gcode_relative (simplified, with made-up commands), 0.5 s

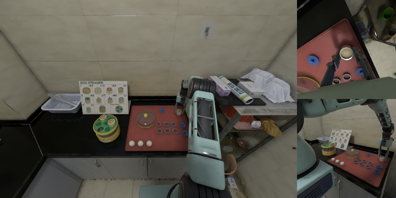R 662 -160 44, 0 0 -100, -27 -96 0, 47. Base. Camera 4 133 763, 75 -2 -66, -2 -100 0

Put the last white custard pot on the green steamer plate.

G91 G1 X-2.2 Y6.1 Z23.7 A0.0 B0.0 C0.0 S37.1
